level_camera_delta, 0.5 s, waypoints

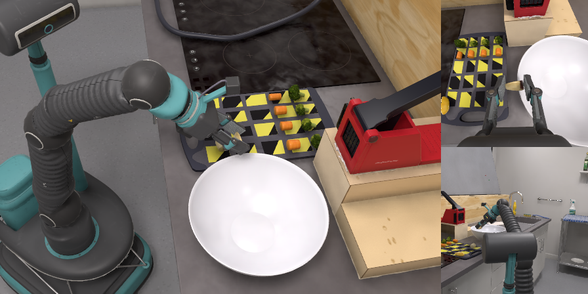R 73 668 566, 72 69 12, 16 1 -99, 35. Camera 1708, 4 78 63, 100 -6 0

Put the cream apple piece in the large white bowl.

R524509434499534501497
